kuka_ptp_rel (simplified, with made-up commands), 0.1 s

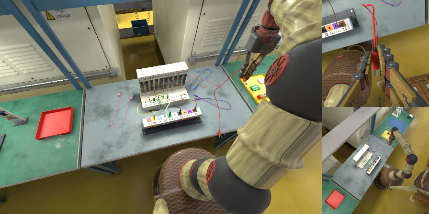R joints 39 -8 31 78 -5 84 155, 396 -320 467, -14 0 -99, -22 -97 3, 12. Torso joints 246. Base. Camera 41 173 922, 50 -12 -86, -23 -97 0

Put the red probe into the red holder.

PTP_REL {A1 0.37, A2 0.23, A3 -1.31, A4 -1.46, A5 0.76, A6 1.51, A7 -0.17}
GRIP(7.2)
